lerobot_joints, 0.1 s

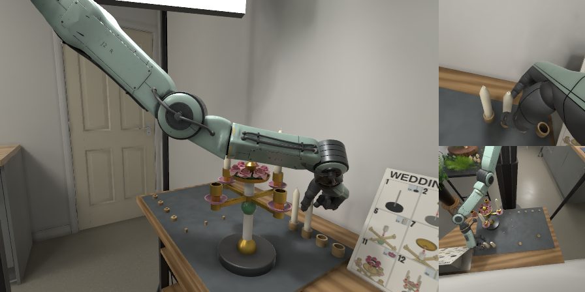R joints 36 40 41 45 -65 -33, 722 -247 975, 5 49 -87, 99 -10 0, 20, tips 19 29 149, 20 84 150, 8 52 89, -13 48 80. Torso joints 823. Base. Camera 100 -643 1277, 55 82 -18, 83 -55 3
{"j1.pos": 35.7, "j2.pos": 40.3, "j3.pos": 41.3, "j4.pos": 45.1, "j5.pos": -64.9, "j6.pos": -33.3, "grip.pos": 18, "thumb_x.pos": 19.1, "thumb_y.pos": 28.6, "thumb_z.pos": 148.6, "index_x.pos": 19.8, "index_y.pos": 83.8, "index_z.pos": 149.5, "middle_x.pos": 7.8, "middle_y.pos": 52.2, "middle_z.pos": 89.2, "ring_x.pos": -13.5, "ring_y.pos": 48.3, "ring_z.pos": 79.7, "t1.pos": 822.9, "forward.pos": 0.0, "left.pos": 0.0, "turn_left.pos": 0.0}

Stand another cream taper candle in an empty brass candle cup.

{"j1.pos": 35.3, "j2.pos": 39.9, "j3.pos": 41.1, "j4.pos": 45.3, "j5.pos": -64.1, "j6.pos": -33.5, "grip.pos": 12, "thumb_x.pos": 19.1, "thumb_y.pos": 33.7, "thumb_z.pos": 148.6, "index_x.pos": 19.8, "index_y.pos": 80.8, "index_z.pos": 149.5, "middle_x.pos": 7.8, "middle_y.pos": 52.1, "middle_z.pos": 89.2, "ring_x.pos": -13.5, "ring_y.pos": 48.4, "ring_z.pos": 79.0, "t1.pos": 822.9, "forward.pos": 0.1, "left.pos": 0.0, "turn_left.pos": 0.0}
